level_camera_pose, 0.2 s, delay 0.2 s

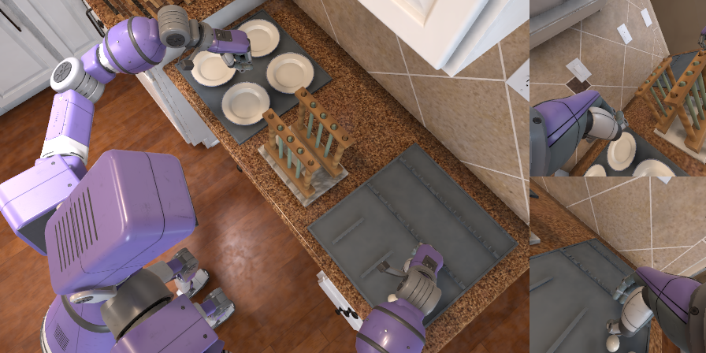R 342 1002 104, 0 100 0, 70 0 72, 38, tips 15 21 124, 24 73 125, 7 74 125, -10 40 66. L -94 814 598, 19 98 4, -96 19 -21, 0, tips 35 -65 102, 21 -42 63, 6 -40 64, -10 -38 59. Base. Camera 1118, -5 94 33, 100 5 0
R586751276500600500570500572038t500500500i500500500m500500500r500500500 L476704400519598504404519479000t500500500i500500500m500500500r500500500 B500500500

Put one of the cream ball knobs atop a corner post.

R592764263500600500569500573038 Lt500499500m499501501r500500501
